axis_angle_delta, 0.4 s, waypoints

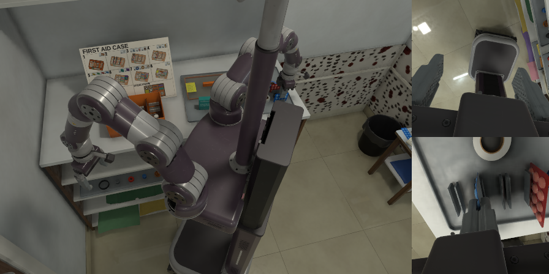R -106 -639 57, 1 1 -100, 52 -86 0, 4. L 418 179 212, 0 0 -100, 0 -100 0, 94. Base. Camera -130 559 1168, 20 -57 -80, -93 -36 2

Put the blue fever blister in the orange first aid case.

right position: 0.0 0.0 1.1; gripper: 0.0
left position: 0.0 0.0 0.0; rotation: -0.54 0.84 0.02 0.1
base: 0.0 0.0 0.0
